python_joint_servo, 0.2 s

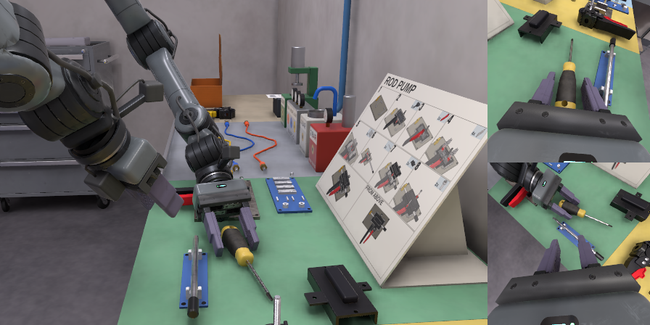R joints 52 86 -121 130 7 -14 -135, 265 -253 144, 42 49 -77, 76 -65 0, 36. L joints 29 15 -86 70 -7 2 -149, 376 -149 19, 22 -84 -50, -97 -25 0, 52. Torso joints 508. Base. Camera 328 -848 388, 8 95 -31, 100 -9 0
right.servo_j([0.914, 1.492, -2.104, 2.267, 0.124, -0.249, -2.358])
right.gripper.move(0.036)
left.servo_j([0.512, 0.260, -1.503, 1.224, -0.121, 0.028, -2.606])
left.gripper.move(0.052)
torso.move(0.508)
base.move(0.000, 0.000, 0.000)

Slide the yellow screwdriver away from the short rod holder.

left.gripper.move(0.012)
